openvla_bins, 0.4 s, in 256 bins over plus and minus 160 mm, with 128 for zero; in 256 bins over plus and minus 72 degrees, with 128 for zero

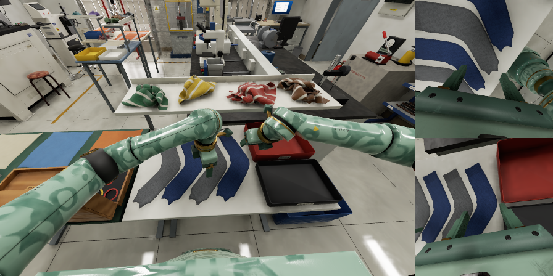R 180 19 559, -9 27 96, 99 -10 12, 69. L -6 101 524, 0 67 74, 27 71 -65, 76. Base. Head -3 48. Camera 625, 0 -67 -74

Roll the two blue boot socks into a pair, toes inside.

124 123 132 137 125 127 143 154 130 121 128 146 149 162 128 128 128 128 128
